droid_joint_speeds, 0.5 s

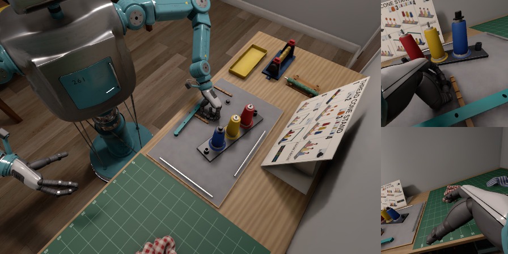R joints 5 64 2 132 75 -40 64, 448 -205 209, 10 86 -50, 99 -12 0, 96, tips 15 -12 123, 21 106 124, 4 106 125. L joints 19 83 -46 120 20 -33 104, 444 352 9, 18 -41 -89, -91 -41 0, 3, tips 17 -34 105, 20 -61 107, 6 -43 69. Torso joints 285. Base. Camera 878 -73 860, -44 33 -84, 59 81 1

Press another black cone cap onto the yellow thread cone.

[0.00, 0.00, 0.00, 0.00, 0.00, 0.00, 0.00, 0.00, 0.000, 0.000, 0.000, 0.000, 0.000, 0.000, 0.000, 0.000, 0.000, 0.02, 0.06, 0.02, 0.06, 0.06, -0.03, 0.00, 1.00, 0.001, -0.001, -0.001, 0.000, 0.002, 0.000, 0.000, 0.000, -0.010, 0.000, 0.000, 0.000, 0.000]
